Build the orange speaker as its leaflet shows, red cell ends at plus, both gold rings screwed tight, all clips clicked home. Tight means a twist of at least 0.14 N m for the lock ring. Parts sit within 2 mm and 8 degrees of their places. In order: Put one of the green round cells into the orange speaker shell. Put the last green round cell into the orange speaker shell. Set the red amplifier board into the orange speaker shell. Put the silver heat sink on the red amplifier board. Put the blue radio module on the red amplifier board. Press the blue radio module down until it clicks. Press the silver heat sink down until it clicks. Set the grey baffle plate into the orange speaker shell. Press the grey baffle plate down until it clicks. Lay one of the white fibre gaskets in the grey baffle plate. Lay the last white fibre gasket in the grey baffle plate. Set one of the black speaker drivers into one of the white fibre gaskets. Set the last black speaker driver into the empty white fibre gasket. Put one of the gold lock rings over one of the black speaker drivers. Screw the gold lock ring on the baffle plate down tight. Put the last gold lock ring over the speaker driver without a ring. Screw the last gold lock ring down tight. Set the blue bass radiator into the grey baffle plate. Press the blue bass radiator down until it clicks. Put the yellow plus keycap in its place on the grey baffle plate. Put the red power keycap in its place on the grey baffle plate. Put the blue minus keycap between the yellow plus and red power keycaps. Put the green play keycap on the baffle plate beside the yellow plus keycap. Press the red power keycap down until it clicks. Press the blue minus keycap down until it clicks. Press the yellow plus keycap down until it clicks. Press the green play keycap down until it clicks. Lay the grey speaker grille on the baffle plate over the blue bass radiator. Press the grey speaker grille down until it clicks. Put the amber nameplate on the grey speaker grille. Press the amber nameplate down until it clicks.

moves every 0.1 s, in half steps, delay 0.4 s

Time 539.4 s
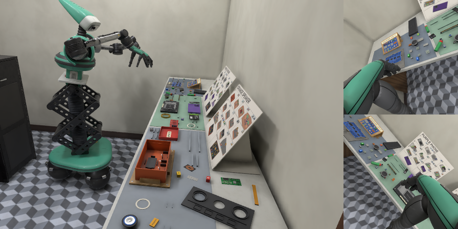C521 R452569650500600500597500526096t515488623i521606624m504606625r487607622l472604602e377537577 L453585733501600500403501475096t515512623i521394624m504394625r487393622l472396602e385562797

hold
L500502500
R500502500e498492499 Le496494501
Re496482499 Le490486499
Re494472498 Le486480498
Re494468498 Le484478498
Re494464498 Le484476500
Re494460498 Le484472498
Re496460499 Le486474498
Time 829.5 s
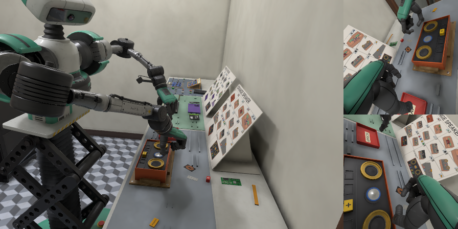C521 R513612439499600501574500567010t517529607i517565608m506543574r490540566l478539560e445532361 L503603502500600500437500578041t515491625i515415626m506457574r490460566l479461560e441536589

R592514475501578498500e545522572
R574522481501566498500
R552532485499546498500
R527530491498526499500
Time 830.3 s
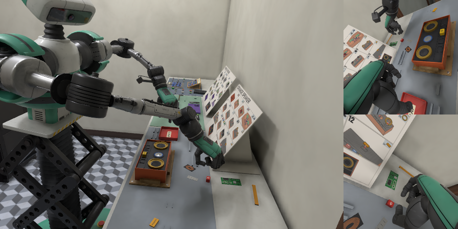C521 R547620430499600501597501476010t517529607i517565608m506543574r490540566l478539560e460541383 L503603502500600500437500578041t515491625i515415626m506457574r490460566l479461560e441536589

R502514501
R502540501
R500556500499500498500
R498552499
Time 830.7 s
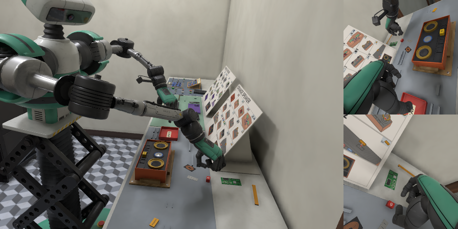C521 R547621430499600501597501474010t517529607i517565608m506543574r490540566l478539560e461543385 L503603502500600500437500578041t515491625i515415626m506457574r490460566l479461560e441536589

R499534502
hold
hold
hold
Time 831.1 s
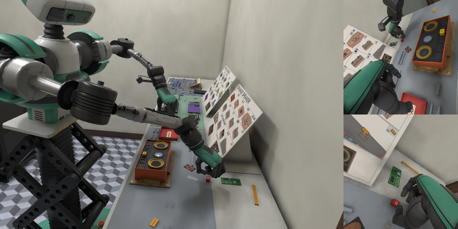C521 R547630430500600500597500474010t517529607i517565608m506543574r490540566l478539560e461547387 L503603502500600500437500578041t515491625i515415626m506457574r490460566l479461560e441536589

Rt500505500i501495500
hold
Ri501494500
R498500499i500494500
Ri500494500
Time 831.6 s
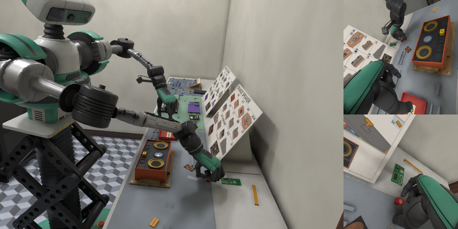C521 R547633430501600500597500474010t517529607i517565608m506543574r490540566l478539560e461549388 L503603502500600500437500578041t515491625i515415626m506457574r490460566l479461560e441536589

Rt500498499i500498499l500500499
Rt501502497i501498497m500500498r500500497l501501498
Rt501503497i501498497m500500497l501501497
R500496500t501506498i501496498m500500497r500500497
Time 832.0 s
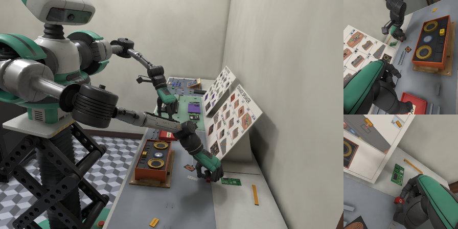C521 R547633430501600500597500474003t517533607i518559609m507543574r490540566l478539560e461549388 L503603502500600500437500578041t515491625i515415626m506457574r490460566l479461560e441536589

R500488500t500504499m500500497r500500497l501500497
R500476500i501494498m500500497r500500497e503482497
R500464500m500500497r500500497l500500498
R500456500t500504498m500500497r500500497l500500498
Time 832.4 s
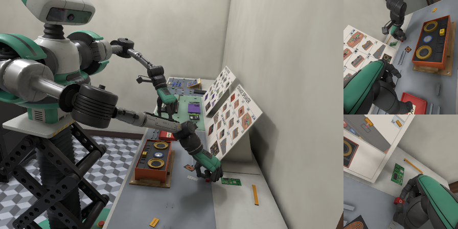C521 R547633430501600500596500474003t518533606i519558608m507543572r490541564l479539558e461549388 L503603502500600500437500578041t515491625i515415626m506457574r490460566l479461560e441536589

R500456500
R500464500m500500497r500501497l500501498
hold
R500494500
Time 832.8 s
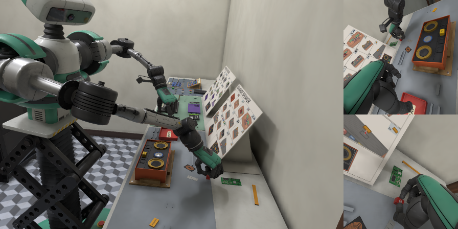C521 R547628430501600500597499474002t518533606i519558608m507543568r490540561l479539555e461546387 L503603502500600500437500578041t515491625i515415626m506457574r490460566l479461560e441536589

Rm500501498r499501499l500501499
hold
R500478500
R500440500500498500500m500501499r500501499l500501499e497464487
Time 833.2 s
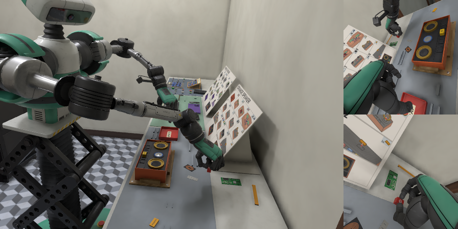C521 R547621430501600500597499474002t518533606i519558608m507543565r491541558l479540553e461543385 L503603502500600500437500578041t515491625i515415626m506457574r490460566l479461560e441536589

R488416507500482500500
R471420517499456502500
R458446524499436502500
R453474527500426500500e470480450
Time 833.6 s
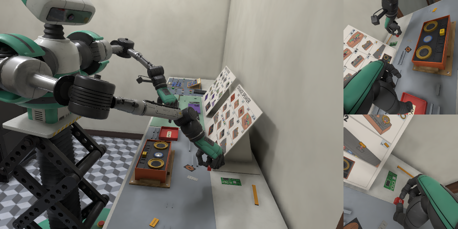C521 R547618430501600500597499474003t518533606i519558608m507544563r490542557l478541552e461542384 L503603502500600500437500578041t515491625i515415626m506457574r490460566l479461560e441536589

R451492528500422500500
R450498530501422502500
R450500530501422502500
R451502528502420501500
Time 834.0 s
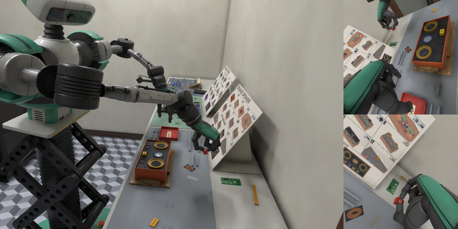C521 R541604434500600500600500508003t518533606i519558608m507545563r490543556l478542551e457534376 L503603502500600500437500578041t515491625i515415626m506457574r490460566l479461560e441536589

R449502528502420501500
R448502529499422502500
R450502530499422502500
R450502530501420502500
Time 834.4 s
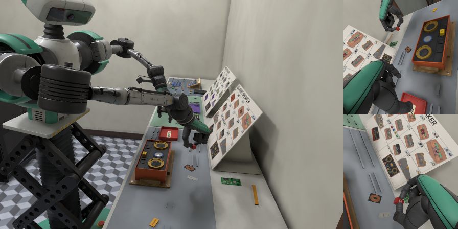C521 R531603440500600500580500560003t518533606i519558608m507545563r490543556l478542551e452534369 L503603502500600500437500578041t515491625i515415626m506457574r490460566l479461560e441536589

R450502530502420501500e513526522
R450500530502422501500e519518530
R451500528499422502500e521514537
R451500528499422502500e525514544
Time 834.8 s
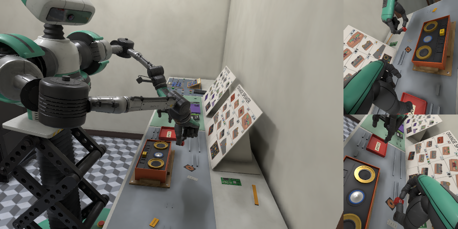C521 R522604445501600499542500591003t518533606i519558608m507545563r490543556l478542551e451540368 L503603502500600500437500578041t515491625i515415626m506457574r490460566l479461560e441536589

R453498529500422500500e526508549
R450500530500422500500e527504553
R450500530499422502500e526502557
R451500528499422502500e524502558
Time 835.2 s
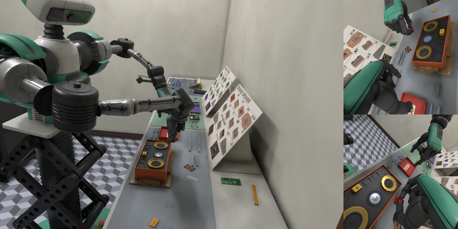C521 R510604452501600500479500598003t518533606i519558608m507545563r490543556l478542551e455545374 L503603502500600500437500578041t515491625i515415626m506457574r490460566l479461560e441536589

R451502528500422500500e523500560
R451504528500422500500e519498559
R455520527500428500500
R463544523498438499500
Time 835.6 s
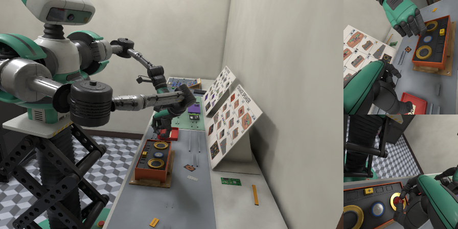C521 R500604458500600501429499571003t518533606i519558608m507545563r490543556l478542551e460546384 L503603502500600500437500578041t515491625i515415626m506457574r490460566l479461560e441536589

R473558515498458501500
R486558506499480502500
R496540501
R500520500
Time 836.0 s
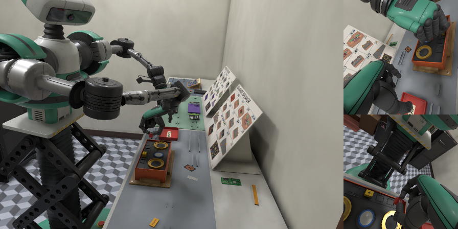C521 R490607464500600502403500524003t518533606i519558608m507545563r490543556l478542551e464547396 L503603502500600500437500578041t515491625i515415626m506457574r490460566l479461560e441536589

R500504500
hold
hold
R500502500499500498500
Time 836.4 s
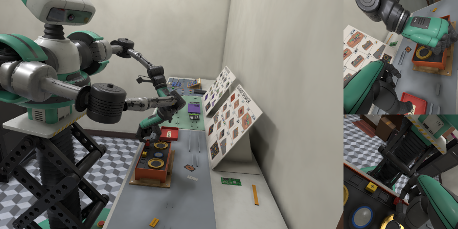C521 R487617465499600501401499510003t518533606i519558608m507545563r490543556l478542551e464552402 L503603502500600500437500578041t515491625i515415626m506457574r490460566l479461560e441536589

R500506500
R498508501
R498508501
R500504500e502494501
hold
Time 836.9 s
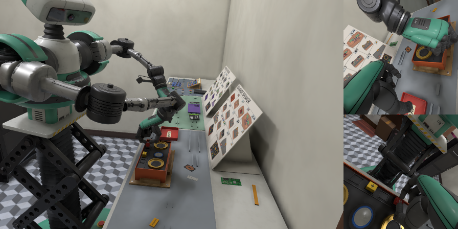C521 R487617465500600501401500510003t518533606i519558608m507545563r490543556l478542551e464552402 L503603502500600500437500578041t515491625i515415626m506457574r490460566l479461560e441536589

hold
Rt500503499i500494497
Rt500502499i500496497
Rt500501499i500499499
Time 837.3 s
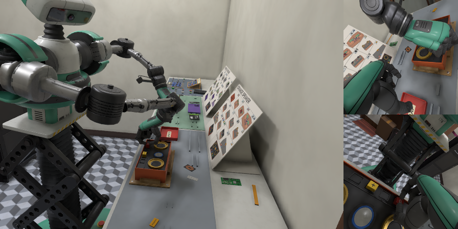C521 R487619466500600500401500510003t518533606i519558608m507545563r490543556l478542551e464552402 L503603502500600500437500578041t515491625i515415626m506457574r490460566l479461560e441536589

Rt500500499i501501500
Rt500499500i501502501
Rt500497500i500502500
Rt500496500i500503500
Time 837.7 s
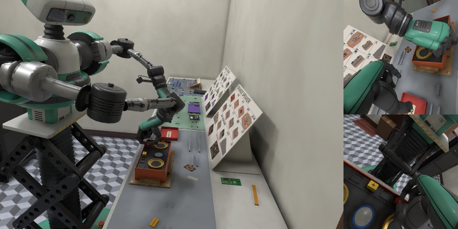C521 R487619466500600500401500510003t518533607i518558608m507545563r490543556l478542551e464552402 L503603502500600500437500578041t515491625i515415626m506457574r490460566l479461560e441536589

Ri499505499m500499503r500499502l500499501
Rt500499500m500499506r500497503l501498505
R500496500r500498506l500499503
R500482500m500500506r500499504l501498506
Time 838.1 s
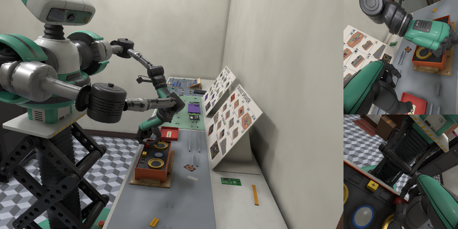C521 R487619466500600500401500510005t518532606i519560609m507545563r490543556l478542551e464552402 L503603502500600500437500578041t515491625i515415626m506457574r490460566l479461560e441536589

R500464500m500500506r500500503
R500452500r500500502
R500448500r500500502l500500502
R498466499r500500502
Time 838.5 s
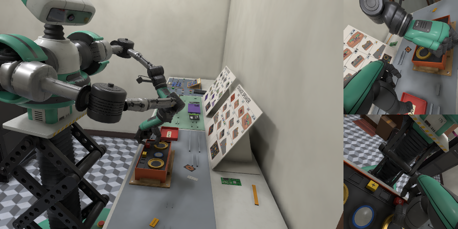C521 R487619466500600500401500510010t518529606i518564608m507544568r490540559l478540554e464552402 L503603502500600500437500578041t515491625i515415626m506457574r490460566l479461560e441536589

Rr500500502
Rr500500502
hold
R502500499500506500500i499500500
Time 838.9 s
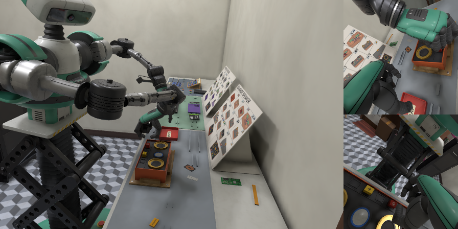C521 R487610466501600501401500510010t518530606i518565608m507544573r490540563l479539558e465548401 L503603502500600500437500578041t515491625i515415626m506457574r490460566l479461560e441536589

R514500494500530500500
R526502486500558500500m500500501e491500458
R534504480500572500500e486500446
R535502478500574500500e483502441
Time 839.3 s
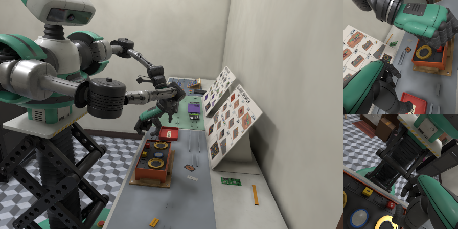C521 R487608466500600500401500511010t518530606i518565608m507544574r490540566l479539559e465548400 L503603502500600500437500578041t515491625i515415626m506457574r490460566l479461560e441536589

R532502480500574500500e479504440
R532502482501574498500e478502442
R534502482501572498500e476500444
R534504482502572501500e475498448
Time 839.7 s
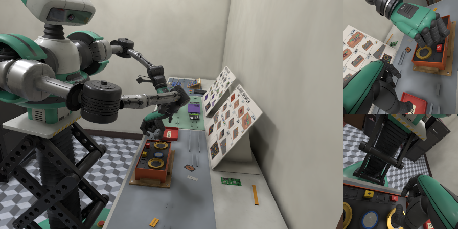C521 R493609463500600500413500550010t518530606i518565608m507544574r490540566l479539559e463548394 L503603502500600500437500578041t515491625i515415626m506457574r490460566l479461560e441536589

R534504482502574501500
R534500480501574498500
R532502480501574498500
R534502482500574500500e481478464
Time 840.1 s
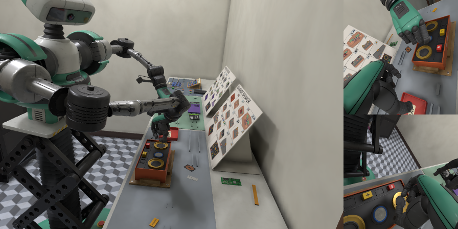C521 R500610459500600499451501587010t518530606i518565608m507544574r490540566l479539559e459548382 L503603502500600500437500578041t515491625i515415626m506457574r490460566l479461560e441536589

R534502482500572500500e485470471
R534502482501572498500e486466475
R534500482501574498500e492464485
R534500482502574501500e499466496
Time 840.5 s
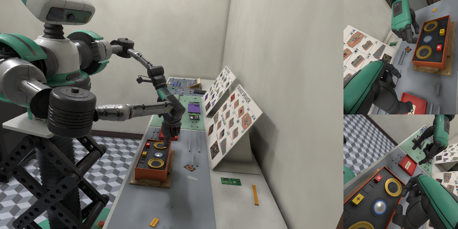C521 R507610455500600500503500600010t518530606i518565608m507544574r490540566l479539559e453547372 L503603502500600500437500578041t515491625i515415626m506457574r490460566l479461560e441536589

R534502482502574501500
R531502484500570500500
R521500491501546498500
R507500496
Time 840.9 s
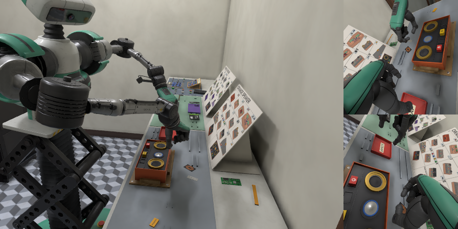C521 R515611451500600500553500585010t518530606i518565608m507544574r490540566l479539559e451541368 L503603502500600500437500578041t515491625i515415626m506457574r490460566l479461560e441536589

hold
hold
hold
R500500500 B501503502
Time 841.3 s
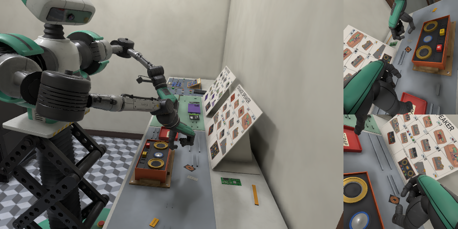C521 R520611448500600501581500558010t518530606i518565608m507544574r490540566l479539559e452537368 L503603502500600500437500578041t515491625i515415626m506457574r490460566l479461560e441536589

B503509506
B505515511
L503502505500500500500 B507521515
B509527519
B510533523
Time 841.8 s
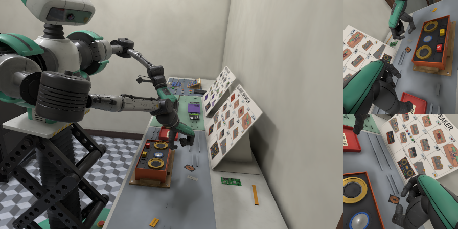C521 R520611448500600501582499558010t518530606i518565608m507544574r490540566l479539559e452537368 L503603502500600500437500577041t515491625i515415626m506457574r490460566l479461560e441536590

B512538527
B513543531
B515548534
B516553538
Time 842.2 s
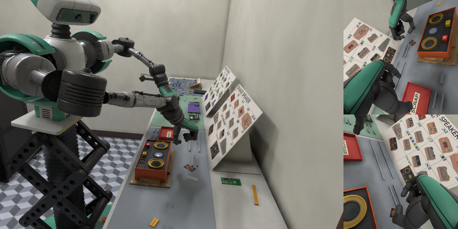C521 R525611461500600501579499561010t518530606i518565608m507544574r490540566l479539559e460537378 L506603514501600501434500575041t515491625i515415626m506457574r490460566l479461560e441536599

B517557541
B518560543
B519564545
B520567547
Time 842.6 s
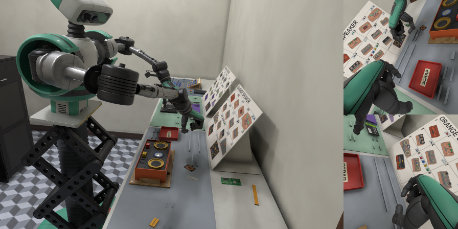C521 R533611489500600501574499568010t518530606i518565608m507544574r490540566l479539559e476537401 L510603540500600501427500569041t515491625i515415626m506457574r490460566l479461560e437536619

B520569549
B521570551
B521572552
B521573552
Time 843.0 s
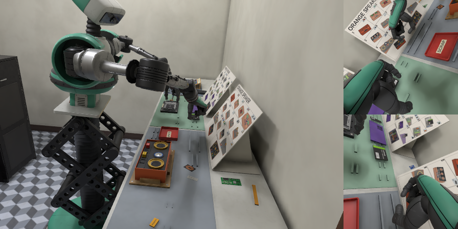C521 R540611525500600501566499575010t518530606i518565608m507544574r490540566l479539559e495537436 L512603573500600500420500560041t515491625i515415626m506457574r490460566l479461560e429536647

B521573551
B521572551
B521571551
B520570550
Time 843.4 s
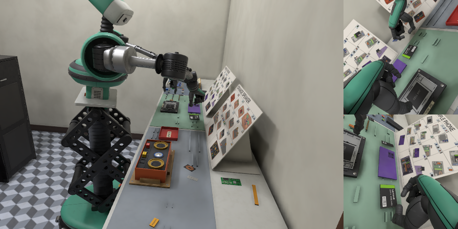C521 R544611579500600501552499585010t518530606i518565608m507544574r490540566l479539559e512537479 L508603622500600500411500546041t515491625i515415626m506457574r490460566l479461560e416536678

B520568548
B519565546
B519562544
L499498498 B518558541
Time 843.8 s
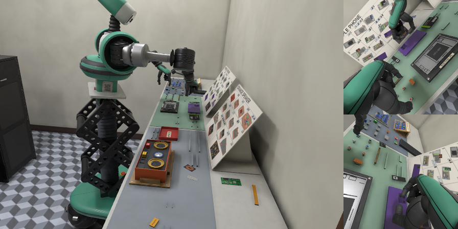C521 R539611630500600501539500592010t518530606i518565608m507544574r490540566l479539559e523537525 L496603667500600500405500533041t515491625i515415626m506457574r490460566l479461560e397536708

B517554539
B515550536
B514545532
B512540528
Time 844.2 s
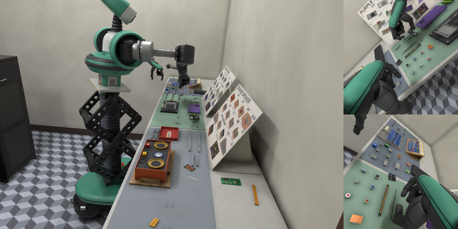C521 R527611674500600500526500597010t518530606i518565608m507544574r490540566l479539559e526537569 L481603705500600500402500519041t515491625i515415626m506457574r490460566l479461560e377536732

B511535525
B509529521
B508523517
B506517512
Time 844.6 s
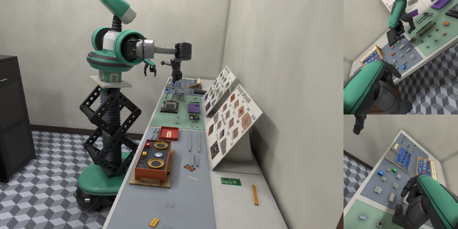C521 R516611704499600500517500599010t518530606i518565608m507544574r490540566l479539559e525537602 L467603730500600500400500510041t515491625i515415626m506457574r490460566l479461560e359536749

B504511508
hold
hold
hold
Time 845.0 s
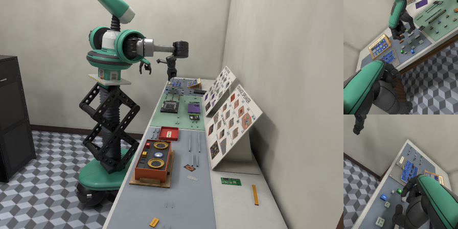C521 R506611725500600500510500600010t518530606i518565608m507544574r490540566l479539559e522537622 L455603748500600500400500503041t515491625i515415626m506457574r490460566l479461560e347536758

R498522499
R495544503
R495550505
R497538503
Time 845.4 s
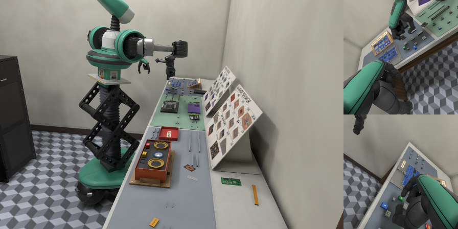C521 R503611730500600500508500600010t518530606i518565608m507544574r490540566l479539559e521537627 L451603752500600500400500501041t515491625i515415626m506457574r490460566l479461560e345536760

R498522499
hold
hold
hold
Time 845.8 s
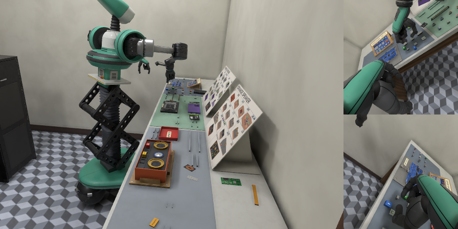C521 R503618730499600500508500600010t518530606i518565608m507544574r490540566l479539559e521541628 L451603752500600501400500501041t515491625i515415626m506457574r490460566l479461560e345536760

hold
hold
R499526504
R498552506500502500500
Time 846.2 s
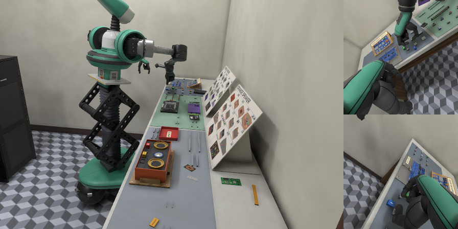C521 R503621730499600501508499600010t518530606i518565608m507544574r490540566l479539559e521543628 L451603752500600501400500501041t515491625i515415626m506457574r490460566l479461560e345536760

R499558504e491526518
R501542502
R499522502
hold
hold
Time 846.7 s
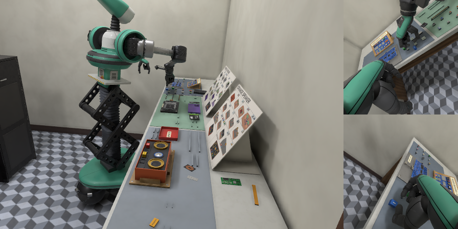C521 R502626731499600500508500600010t518530606i518565608m507544574r490540566l479539559e520546630 L451603752500600501400500501041t515491625i515415626m506457574r490460566l479461560e345536760

hold
Rt499503500i500497500
Rt500505500i501495500
hold
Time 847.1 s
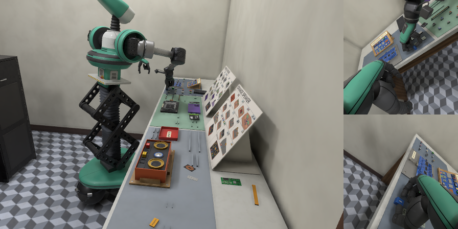C521 R502632732499600501509499600010t518530606i518565608m507544574r490540566l479539559e519549632 L451603752500600501400500501041t515491625i515415626m506457574r490460566l479461560e345536760

Rt500503500i501495500
Ri501495500
Rt500498500i500499500
Rt500500498i500498498m500500499r500500499
Rt501502498i500498498m500500497r500500497l500500497
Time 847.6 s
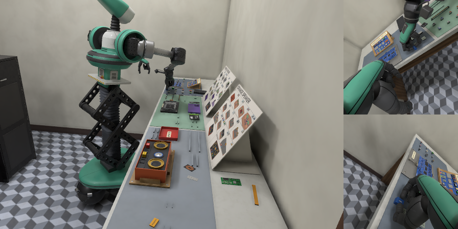C521 R502632732499600501509499600004t518534606i518561608m507544574r490540566l479539559e519549632 L451603752500600501400500501041t515491625i515415626m506457574r490460566l479461560e345536760

Rt500504498i500496498l501500497
R500494500m500500497r500500497
R501484498i501495498m500500497r500500497l501501498
R501462498t500504498m500500497l501500498
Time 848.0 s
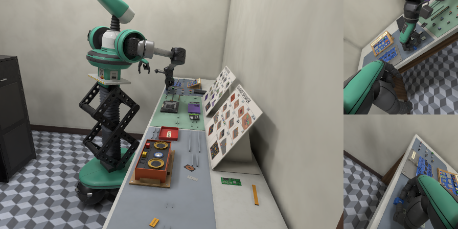C521 R502632732499600501509499600003t518533606i519558608m507544574r490540566l479539559e519549632 L451603752500600501400500501041t515491625i515415626m506457574r490460566l479461560e345536760

R502446492m500500497r500500497l500500498
R511442459i501495498m500500497r500500497l500500498
R521450423500502500500
R527456400500504500500m500500497r500501498l500501498e518466397
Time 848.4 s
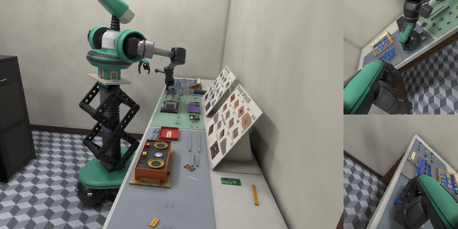C521 R502631732499600501509499600003t518533606i518558608m507544571r490540562l479539556e519548631 L451603752500600501400500501041t515491625i515415626m506457574r490460566l479461560e345536760

R529460392500504500500e509466391
R529464392498504501500m500500497l500501498
R529464394498504501500m500501498r499501499
R529466392498504501500
